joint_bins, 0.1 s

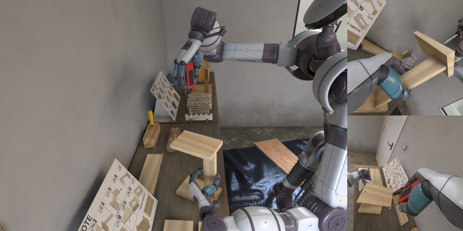R joints 101 22 -59 107 74 -90 35, 602 116 1363, 1 0 -100, 70 72 0, 36, tips 21 28 153, 29 83 154, 6 85 155. L joints 18 19 16 91 107 -95 11, 526 252 986, -45 -89 -1, -89 45 -1, 48, tips 21 -24 153, 28 -93 154, 7 -93 154. Torso joints 544. Base. Camera 531 980 1704, 15 -86 -49, -99 -12 -9

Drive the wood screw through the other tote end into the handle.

128 121 126 128 127 129 130 45 128 128 128 128 128 128 128 128 128 128 128 128 128 128 128 128 73 128 128 128 128 128 128 128 128 128 128 128 128 128
